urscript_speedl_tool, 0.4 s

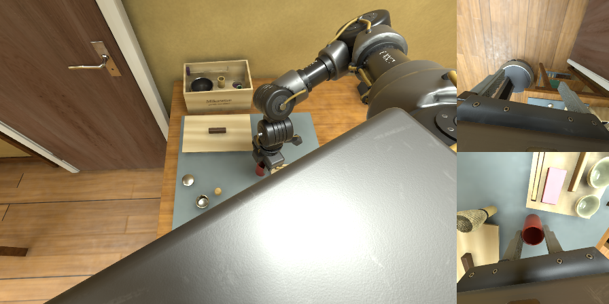R 120 664 305, 0 100 0, 42 0 -91, 40. L -501 421 64, 0 100 0, 5 0 100, 110. Base. Head -30 62. Camera 739, 0 88 47, 100 0 0

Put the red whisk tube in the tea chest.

speedl(in_tool([0.022, -0.029, -0.086, 0.00, 0.00, 0.27]), a=5) # right
rq_move(184) # right
speedl(in_tool([0.000, 0.000, 0.000, 0.00, 0.00, 0.00]), a=5) # left
rq_move(0) # left
set_base([0.000, 0.000, 0.000])
set_head([0.00, 0.00])
